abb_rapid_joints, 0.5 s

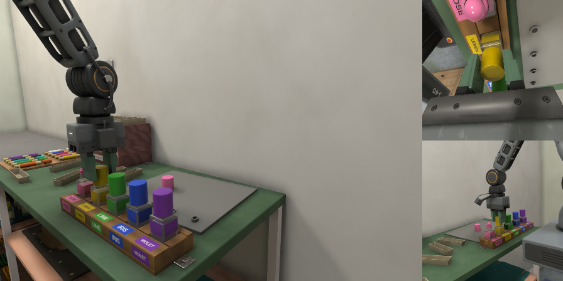R joints -12 14 133 1 34 104, 378 68 99, -1 0 -100, 100 -4 -1, 31. Torso joints 509. Base. Camera 143 -418 250, 77 61 -18, 62 -78 -1
MoveAbsJ [-11.9,14.0,132.7,0.6,33.7,103.9], vmax, fine, tool0;
g_MoveTo 30.6;
Set_torso [509.1];
Set_base [0.0,0.0,0.0];

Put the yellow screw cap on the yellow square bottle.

MoveAbsJ [-11.9,14.0,132.8,0.4,33.5,160.4], vmax, fine, tool0;
g_MoveTo 26.2;
